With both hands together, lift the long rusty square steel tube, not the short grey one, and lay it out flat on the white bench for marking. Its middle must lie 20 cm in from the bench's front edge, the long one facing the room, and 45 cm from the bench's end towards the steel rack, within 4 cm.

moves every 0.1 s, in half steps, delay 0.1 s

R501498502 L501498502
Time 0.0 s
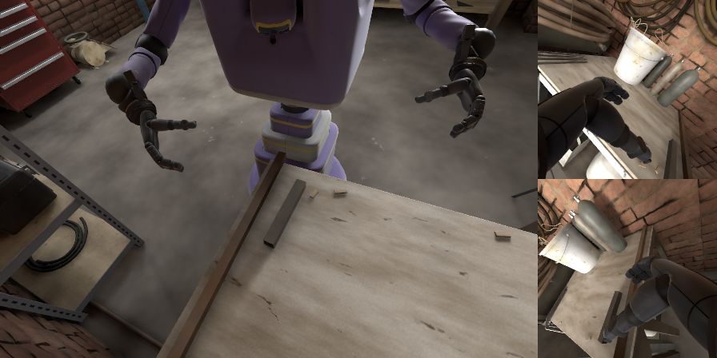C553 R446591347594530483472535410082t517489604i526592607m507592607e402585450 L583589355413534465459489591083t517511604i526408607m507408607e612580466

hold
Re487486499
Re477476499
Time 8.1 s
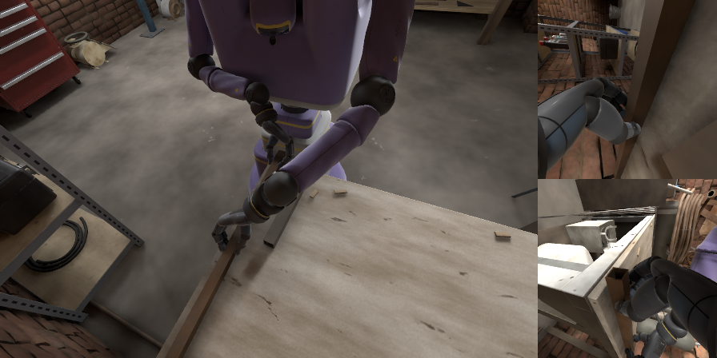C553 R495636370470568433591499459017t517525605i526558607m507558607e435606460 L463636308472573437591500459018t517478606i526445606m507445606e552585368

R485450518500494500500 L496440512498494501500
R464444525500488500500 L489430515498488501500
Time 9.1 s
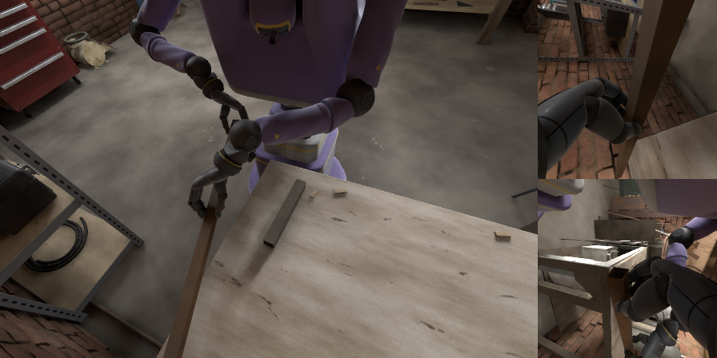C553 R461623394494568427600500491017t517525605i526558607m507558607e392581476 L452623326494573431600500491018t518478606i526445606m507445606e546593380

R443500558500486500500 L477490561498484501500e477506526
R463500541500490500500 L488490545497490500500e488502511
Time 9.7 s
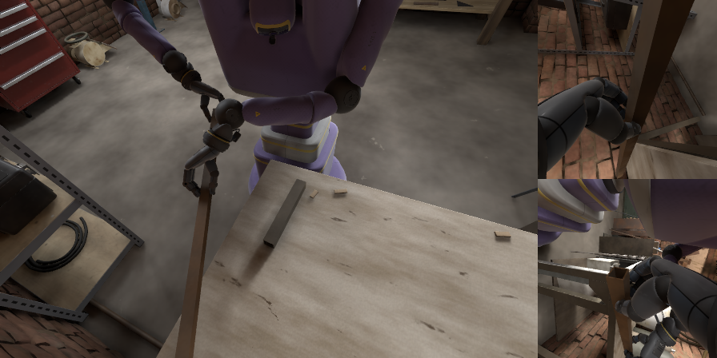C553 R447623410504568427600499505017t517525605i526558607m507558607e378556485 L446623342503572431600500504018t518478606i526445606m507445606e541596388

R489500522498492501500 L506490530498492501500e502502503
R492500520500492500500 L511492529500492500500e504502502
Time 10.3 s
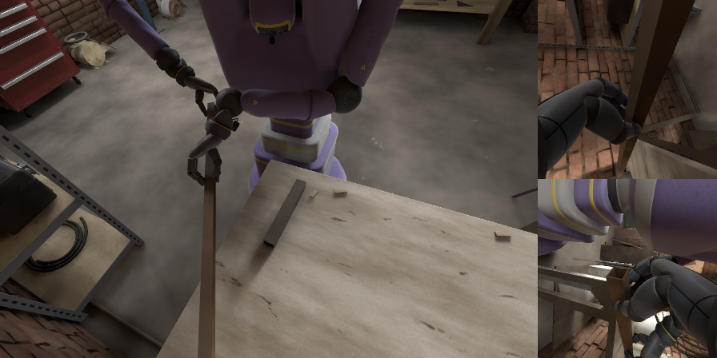C553 R442623418510568427599500513017t517525605i526558607m507558607e375540479 L449622350509572431599500513018t518478606i526445606m507445606e542597389

Re500498490
hold
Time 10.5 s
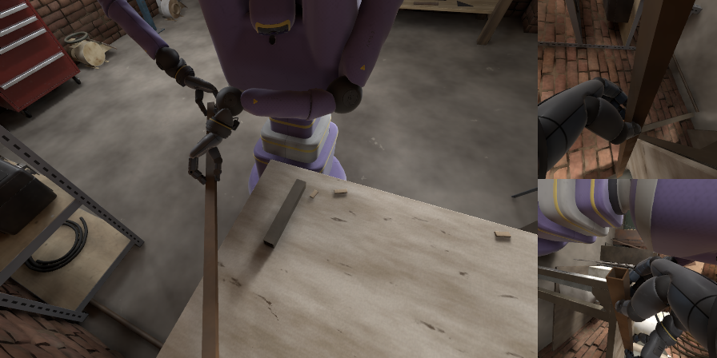C553 R442623418510568428599500513017t517525605i526558607m507558607e375540479 L449622350510572432599500514018t518478606i526445606m507445606e542597389

hold
R513500501500494500500 L526492509500494500500
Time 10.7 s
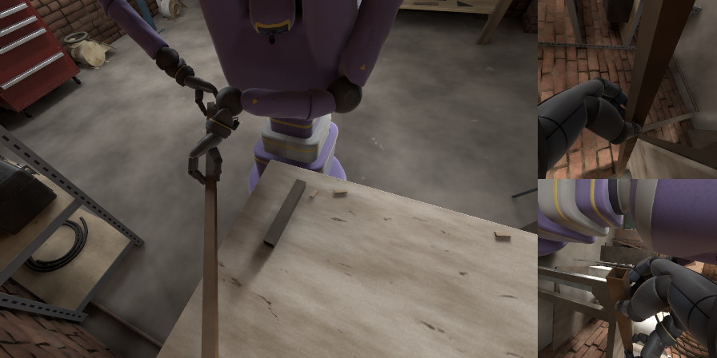C553 R442623418510568428599500514017t517525605i526558607m507558607e375540479 L449622350510572432599500514018t518478606i526445606m507445606e542597389

R526500502500488500500e501502467 L554492514500488500500
R542498490500484500500e505514455 L578494503500484500500
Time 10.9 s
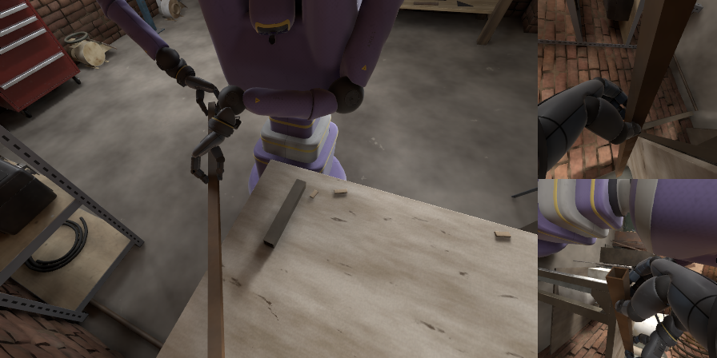C553 R444623418512568428599499517017t517525605i526558607m507558607e375539477 L452622351512572432599500517018t518478606i526445606m507445606e543598389

R557498477500484500500 L592490491500484500500
R565498464498484501500 L599492481499484498500
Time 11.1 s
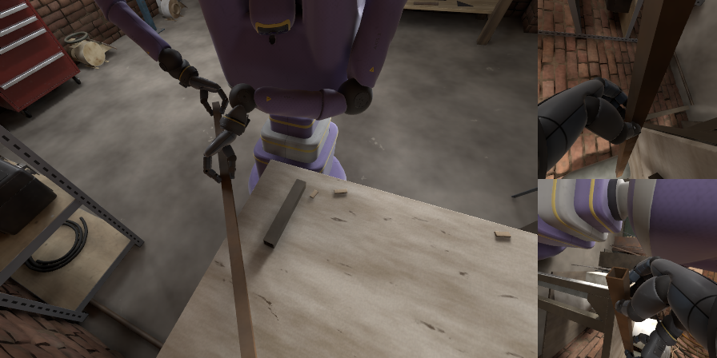C553 R449623417517568429597499523017t517525605i526558607m507558607e375541474 L461622350515572433597501523018t517478606i526445606m507445606e549600390

R569498459498486501500 L599492477499486498500
R569500456500488500500 L596492474500488500500
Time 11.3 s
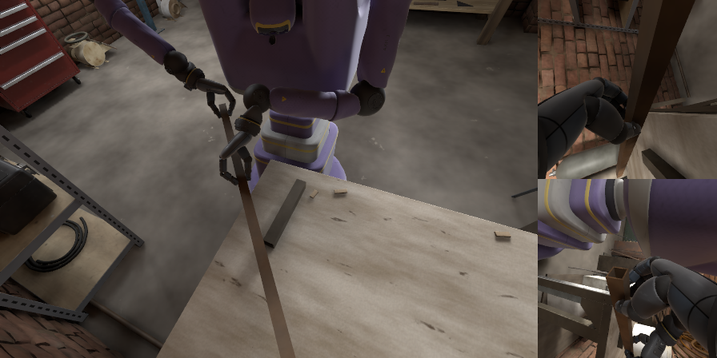C553 R456623413521568430596500528017t517525605i526558607m507558607e376544468 L472622347519572433596500528018t517478606i526445606m507445606e558602390

R571500452500488500500 L597490471500488500500
R572500449500488500500 L596490469500488497500e574492490
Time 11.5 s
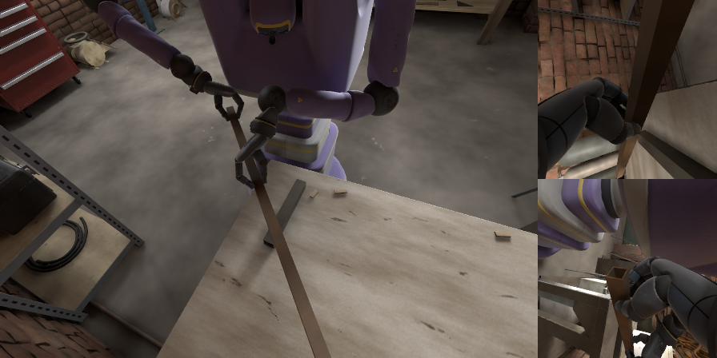C553 R463623409524569431595499532017t517525605i526558607m507558607e378549462 L483622343522572434595501532018t517478606i526445606m507445606e566602390

R572498449497488500500 L596492469500488497500e574486490
R572498449497490500500 L596492469500488500500e575484496
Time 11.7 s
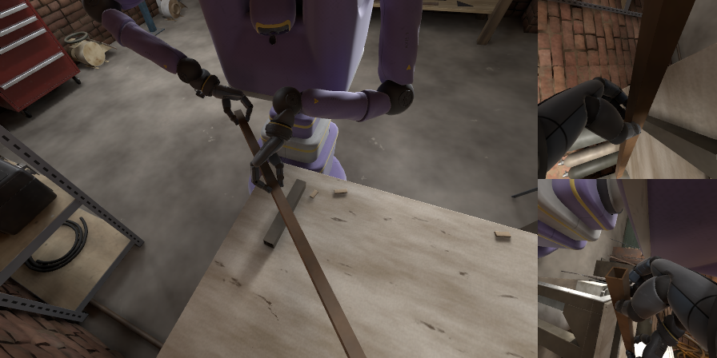C553 R470623403527569433593499537017t517525605i526558607m507558607e381552453 L493622339525572436593500536018t517478606i526445606m507445606e575602389

R575498450500490500500 L596490469500488500500e575482499
R576500449500490500500 L594490470500488500500e572478498
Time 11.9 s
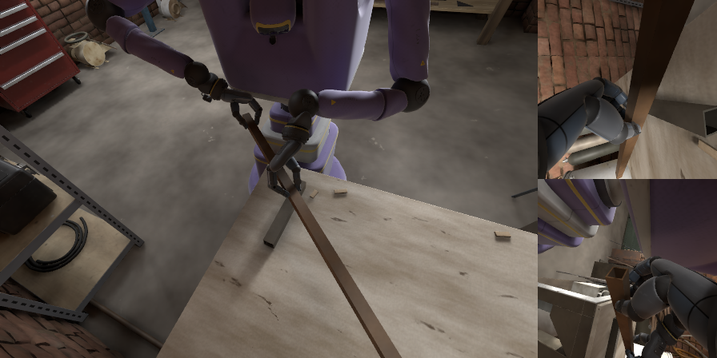C553 R478623398530568433592499540017t517525605i526558607m507558607e385555446 L504622335528572437591500540018t517478606i526445606m507445606e583600388

R576498449497490500500 L595492468500490500500
R577498450497492500500 L596492469499492498500
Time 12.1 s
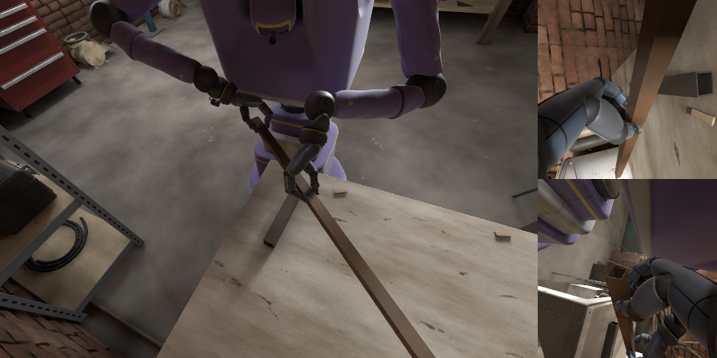C553 R486623393532569435590499544017t517525605i526558607m507558607e391556437 L514622331530573438590500544018t517478606i526445606m507445606e592597388

R580498451500492500500 L595490472499492498500
R583498451500492500500 L594490470500492500500
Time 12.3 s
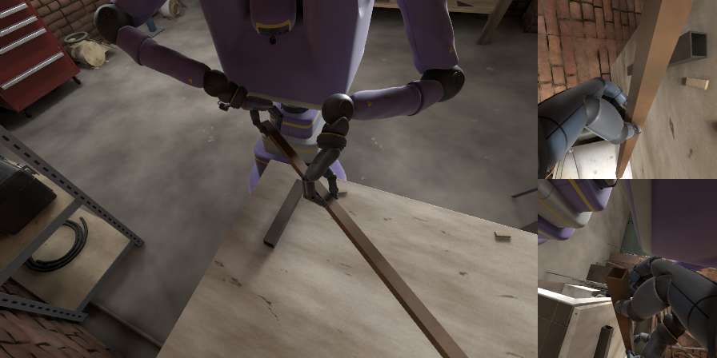C553 R495623388534569436588499547017t517525605i526558607m507558607e397557429 L525623327532572439589500547018t517478606i526445606m507445606e600594388

R586498452 L593490469500494500500
R590498454497498500500e584512448 L592490467
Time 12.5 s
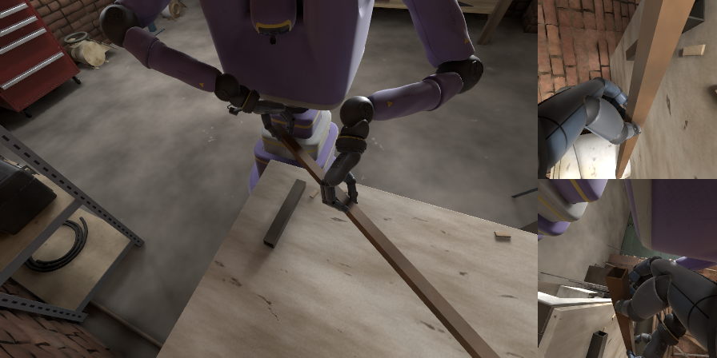C553 R506623382536569437587499549017t518525605i526558607m507558607e410556417 L538623322534572440587500549018t517478606i526445606m507445606e612586389

R593498454e589510452 L589488464
R594496453497502500500e592512460 L586488459
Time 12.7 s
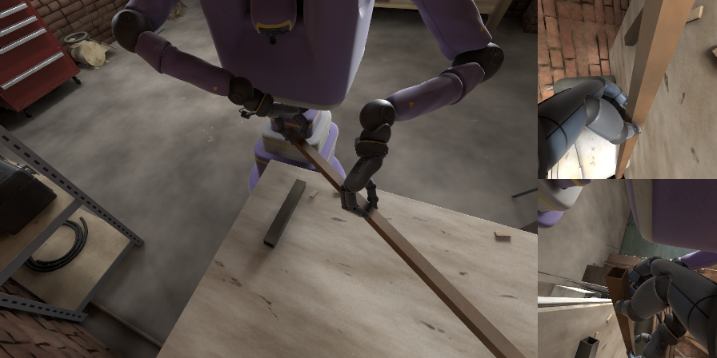C553 R513623378537569437587500550017t518525605i526558607m507558607e414557415 L545623319534572440587500550018t517478606i526445606m507445606e615583389

R596496452499506498500e592524471 L582488457500504500500
R594502453499510498500e592542489 L573494454500508500500
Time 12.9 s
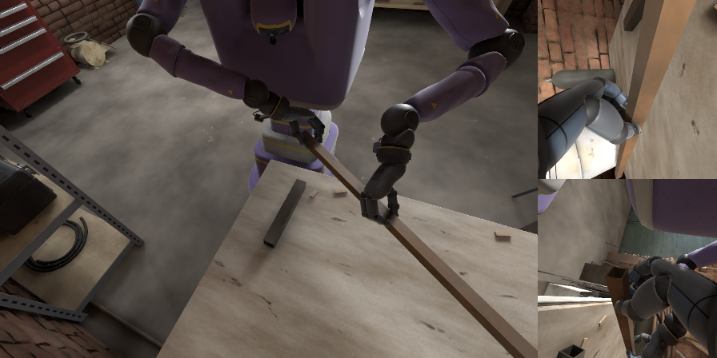C553 R523623373536569437587500549017t518525605i526558607m507558607e423559410 L554623313534573440587500549018t517478606i526445606m507445606e621577389

R590510454497510500500e593556503 L564502452499510498500
R568530464497508500500e582558513 L548520464499508498500
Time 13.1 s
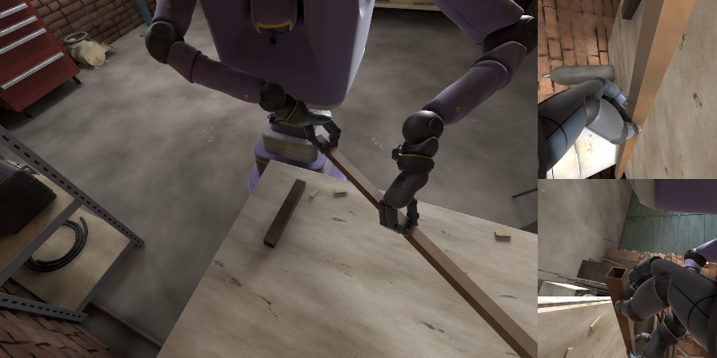C553 R533624368534569436589499546017t518525605i526558607m507558607e433563409 L562624307532573439589500546018t517478606i526445606m507445606e626571388

R542548476498508501500e564554518 L529538479500504500500
R520550486e545546522 L511542492500502500500
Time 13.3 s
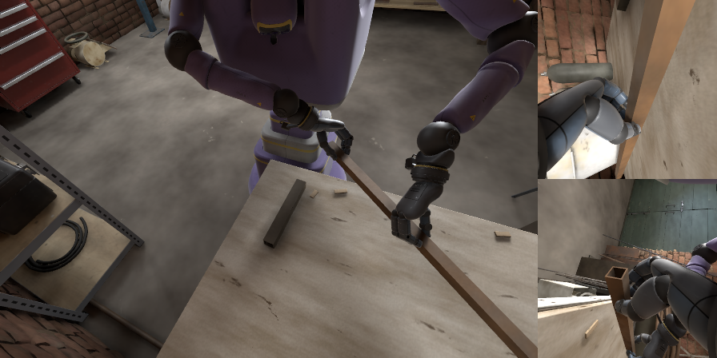C553 R539629365532569435590500544017t518525605i526558607m507558607e441570411 L567629303530572438590500544018t517478606i526445606m507445606e626569387

R507542495499502498500e531538523 L501534502
R502532499e521528519 L500522507
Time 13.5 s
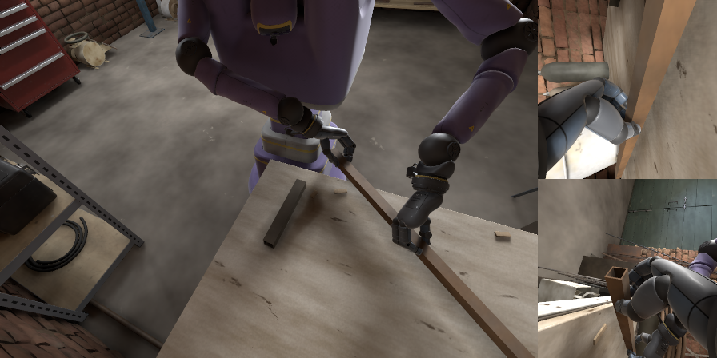C553 R541635364531569435590500543017t518525605i526558607m507558607e447577414 L568635301529572438590500543018t517478606i526445606m507445606e624573387

R502520499e518522515 L500514507
R500508497
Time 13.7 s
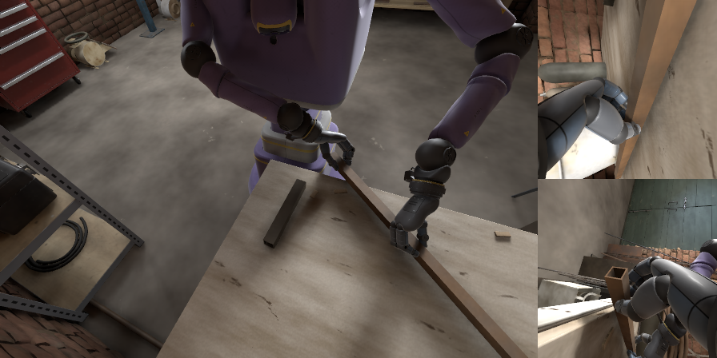C553 R541638364531569435590500543017t518525605i526558607m507558607e448578415 L568638302529572438590500543018t517478606i526445606m507445606e623574388

R502500499
Rt502529487i500477489m500487495
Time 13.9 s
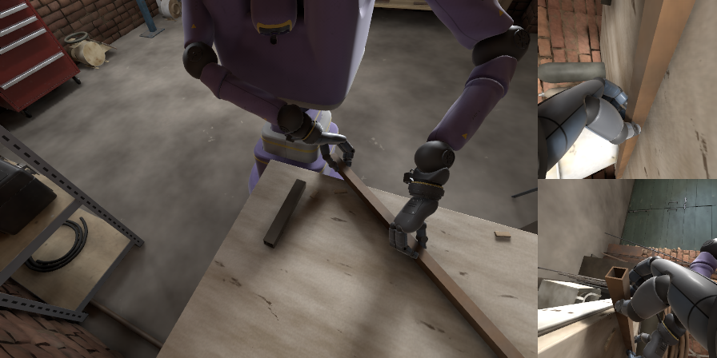C553 R541638364532569434590499543017t518525605i526558607m507558607e448579416 L568639302529572438590500543018t517478606i526445606m507445606e622575388

L499490508
hold
Rt501523491i500483492m500490496 L501496504t501475491i500517492m500509496
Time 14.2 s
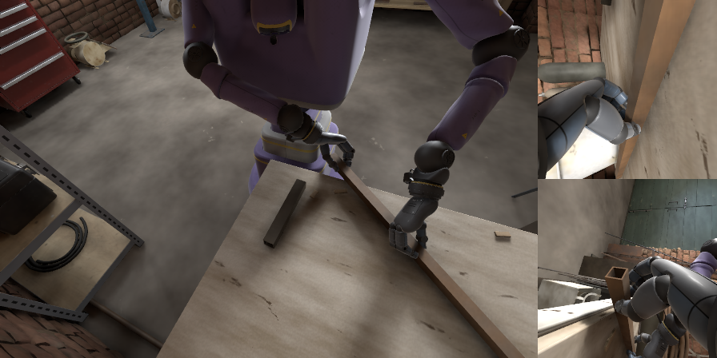C553 R541638364532569434590499543017t517525605i526558606m507558606e448580416 L568639302529572437590500543018t517478606i526445606m507445606e622575388

Rt500508498i500494498m500497499 Lt500491498i500506498m500503499
Rt500499500i500501500m500501500e506508505 L499490506t500501500i500499500m500499500
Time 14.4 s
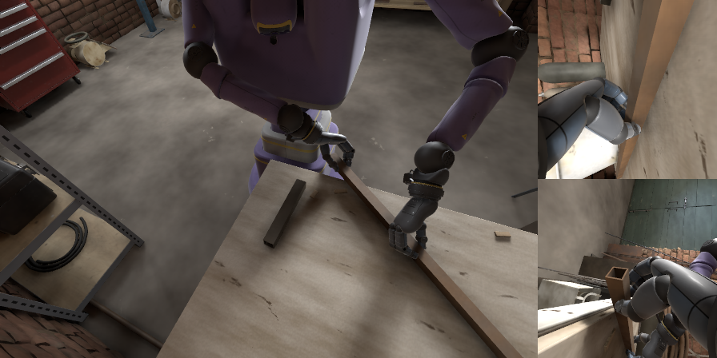C553 R541638364531569434590499543018t517524605i526558606m507558606e448580416 L568639301529572437590500543018t517479606i526445606m507445606e622575388

Rt500497500i500503500m500503500 Lt500503500i500497500m500497500
R500496500t500496500i500505500m500505500 L503494505t500504499i500494500m500494500
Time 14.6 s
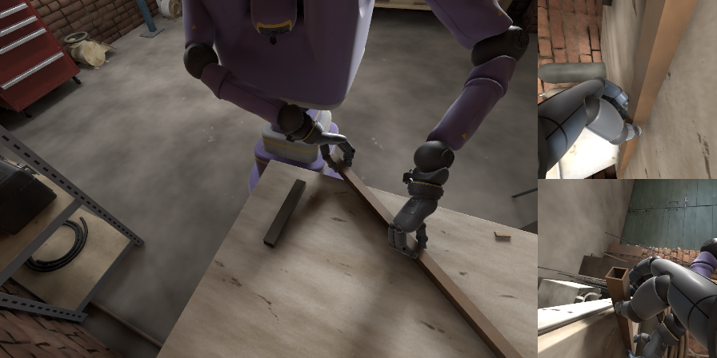C553 R541638364531568434590500543021t517523605i526559607m507559607e449580416 L567638302529572437590501543022t517481606i526444607m507444607e622575388

Rt500482500i500517500m500517500 Lt500513499i500483500m500484500
Rt500477500i500519500m500519500 Lt500519499i500479500m500479500
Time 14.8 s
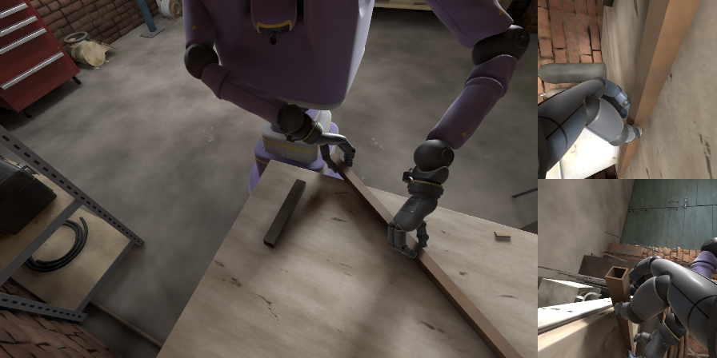C553 R541638363531568434591500542026t517520605i526562607m507562607e449580417 L567638302529572437590501543027t517483606i526441607m507441607e622575388

R500488503t500483500i500514500m500514500 L502490503t500515500
R498476504e492504503 L501478504t500507500
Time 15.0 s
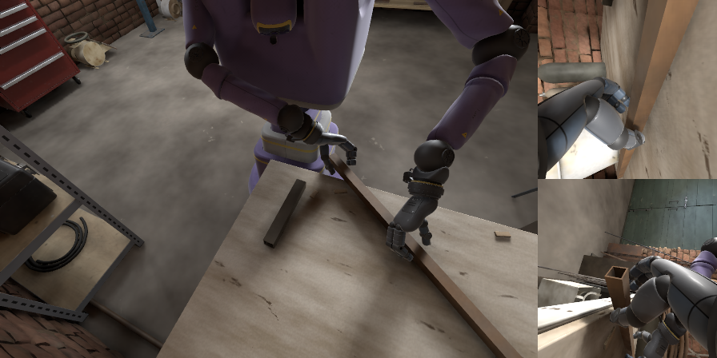C553 R541638363531568434591500542055t517505606i526576607m507576607e449580417 L567638302529572438590500543053t517495606i526427607m507427607e623575388

R495460506t500499500e485510510 L499458506
R491446509e479514515 L497442510
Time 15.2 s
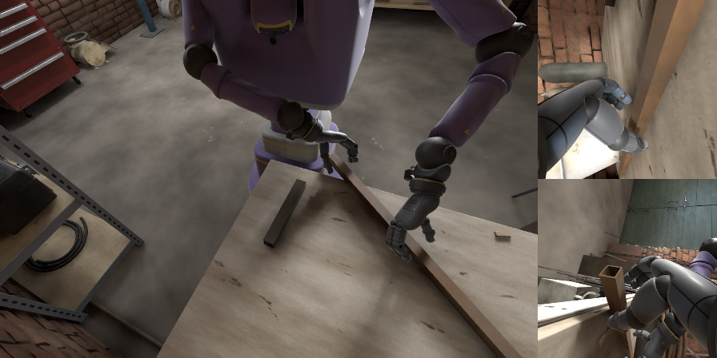C553 R541635363531568434591500542062t517501606i526579607m507579607e448581417 L567635302530572438590500543062t517499606i526422607m507422607e623574388

R483432510e469510512 L493428517
R470428516e455500505 L487424526
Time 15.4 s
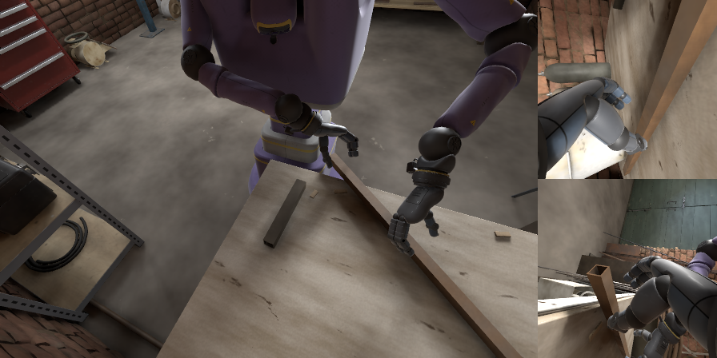C553 R540629364531568434591500542061t517502606i526579607m507579607e445582419 L567628303530572438590500543062t517499606i526421607m507421607e626570387

R456432521e442490504 L480426538
R448442527 L476434546
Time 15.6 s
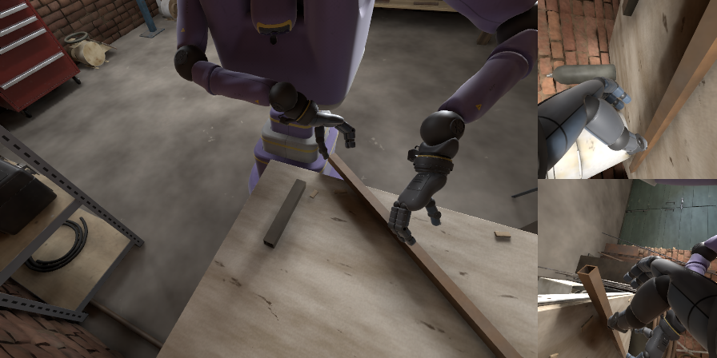C553 R536621366531568434591500542061t517502606i526579607m507579607e440582419 L566620306530572438590500543062t517499606i526421607m507421607e629564387

R451458527 L476448546
R459474522 L482466540
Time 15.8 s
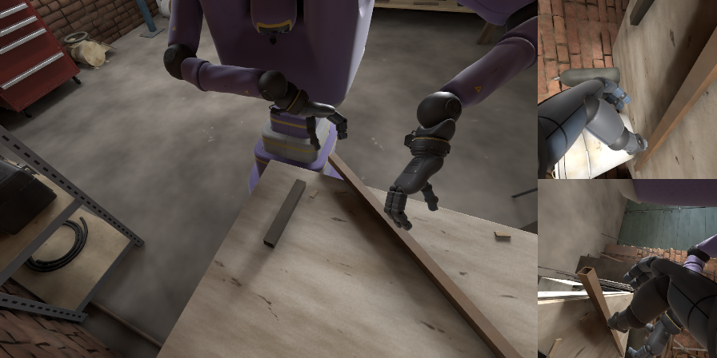C553 R530615369531568434591500542061t517502606i526579607m507579607e433581421 L563613312530572438590500543062t517499606i526421607m507421607e631560387

R476486515 L490482524
hold
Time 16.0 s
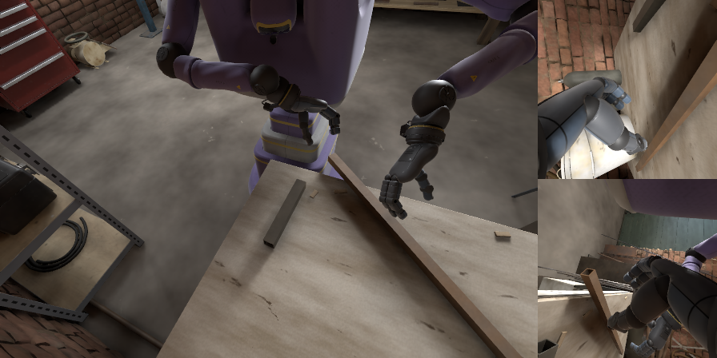C553 R526613371531568434591500542061t517502606i526579607m507579607e428581422 L561611315530572438590500543062t517499606i526421607m507421607e632558387

hold
hold
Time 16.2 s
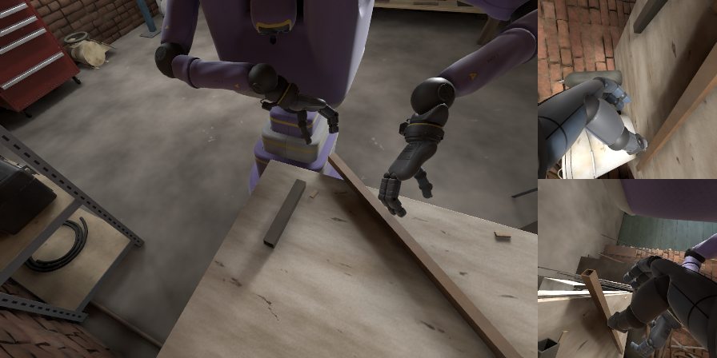C553 R526613371531568434591500542061t517502606i526579607m507579607e427581422 L561611316530572438590500543062t517499606i526421607m507421607e632557387

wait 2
L500498503
L498498501
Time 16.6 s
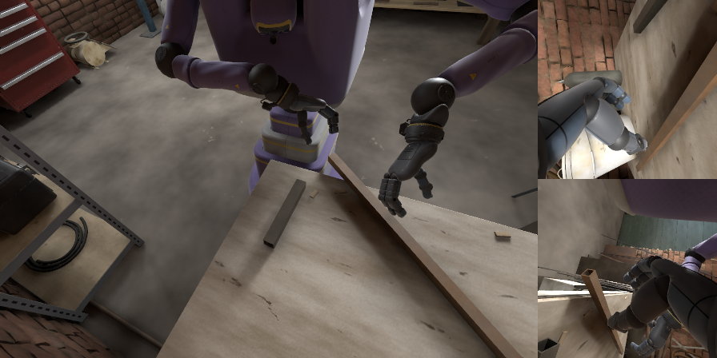C553 R526613371531568434591500542061t517502606i526579607m507579607e427580422 L561611316530572438590500543062t517499606i526421607m507421607e632557387

hold
hold
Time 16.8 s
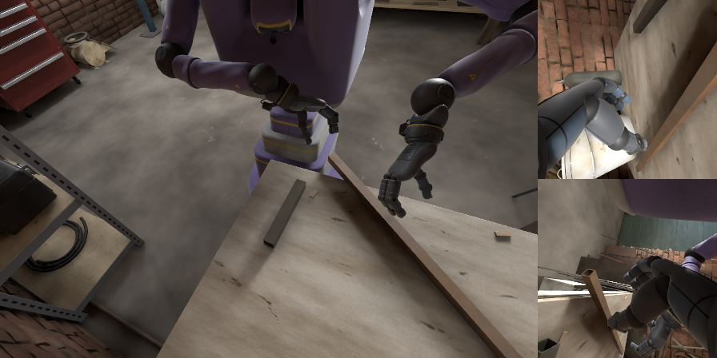C553 R526613371531568434591500542061t517502606i526579607m507579607e427580422 L561611315530572438590500543062t517499606i526421607m507421607e632558387

hold
hold
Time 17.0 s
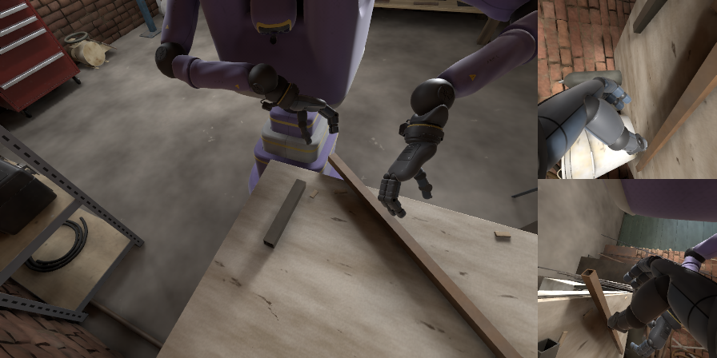C553 R526613371531568434591500542061t517502606i526579607m507579607e427580422 L561611315530572438590500543062t517499606i526421607m507421607e632558387

hold
hold
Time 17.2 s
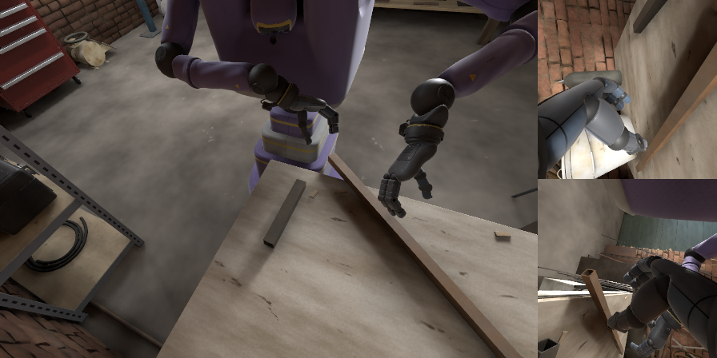C553 R526613371531568434591500542061t517502606i526579607m507579607e427580422 L561611315530572438590500543062t517499606i526421607m507421607e632558387

hold
hold
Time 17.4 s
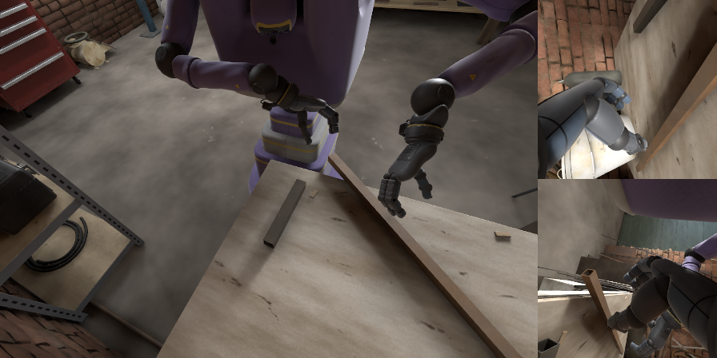C553 R526613371531568434591499542061t517502606i526579607m507579607e427580422 L561611315530572438590500543062t517499606i526421607m507421607e632558387

hold
hold
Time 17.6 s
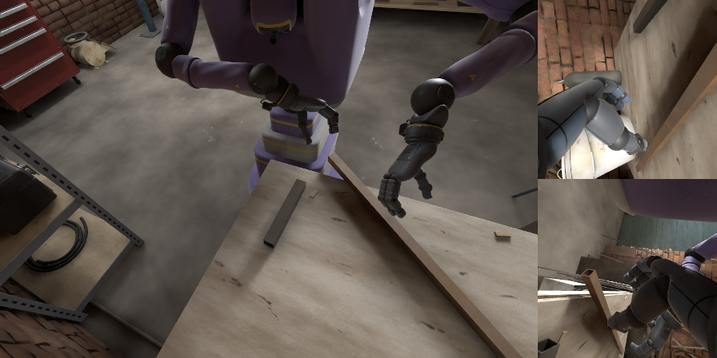C553 R526613371531568434591499542061t517502606i526579607m507579607e427580422 L561611315530572438590500543062t517499606i526421607m507421607e632558387

done
